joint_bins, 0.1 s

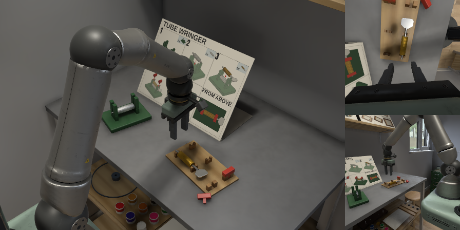R joints -10 20 1 110 0 50 -85, 498 88 982, 0 0 -100, -99 -11 0, 44. Torso joints 514. Camera -186 -593 1823, 54 56 -63, 72 -70 0

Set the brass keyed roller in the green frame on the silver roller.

130 132 125 132 130 121 135 101 128
